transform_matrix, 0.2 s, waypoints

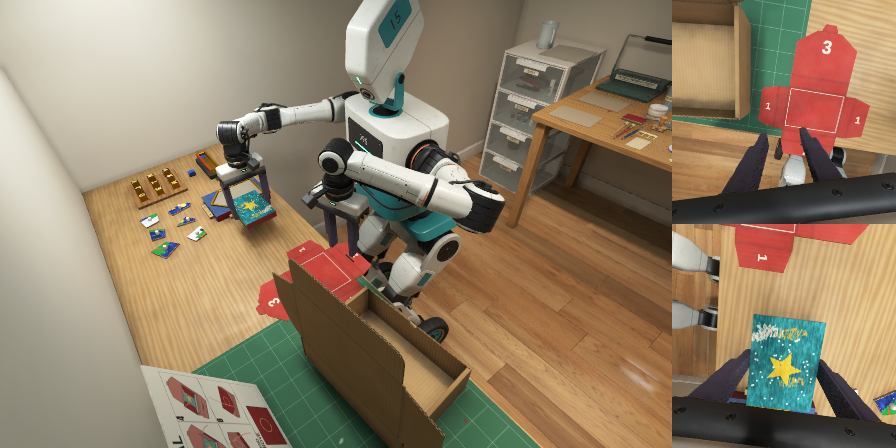R 523 -55 945, 0 0 -100, 99 13 0, 100. L 384 296 1005, 0 0 -100, 43 -90 0, 50. Base. Camera 674 911 1683, -31 -68 -66, -88 46 -7
right matrix: -0.130 0.992 0.002 0.523 0.992 0.130 -0.004 -0.055 -0.004 0.001 -1.000 0.945; gripper: 0.100
left matrix: 0.901 0.433 -0.002 0.384 0.433 -0.901 0.001 0.296 -0.001 -0.002 -1.000 1.005; gripper: 0.050
base: 0.000 0.000 0.000

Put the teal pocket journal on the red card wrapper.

right matrix: -0.156 0.988 0.001 0.525 0.988 0.156 0.005 -0.044 0.004 0.002 -1.000 0.945; gripper: 0.090
left matrix: 0.901 0.433 -0.001 0.383 0.433 -0.901 0.001 0.297 -0.001 -0.001 -1.000 1.005
base: -0.001 0.000 -0.016
